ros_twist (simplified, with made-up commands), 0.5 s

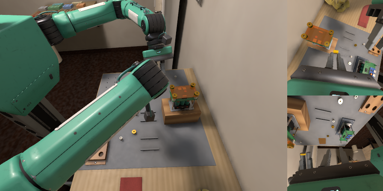R 569 45 222, -39 51 -77, -79 -61 -1, 29. L 648 147 203, 24 -45 -86, -89 -46 -1, 12. Base. Camera 707 -286 592, -21 63 -75, 97 24 -7

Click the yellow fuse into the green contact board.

right_twist: {linear: {x: 0.030, y: 0.006, z: -0.013}, angular: {x: 0.11, y: 0.09, z: -0.23}}
right_gripper: {position: 0.029}
left_twist: {linear: {x: -0.157, y: -0.092, z: -0.041}, angular: {x: -0.36, y: -0.20, z: 0.09}}
left_gripper: {position: 0.000}
cmd_vel: {linear: {x: 0.000, y: 0.000}, angular: {z: 0.000}}
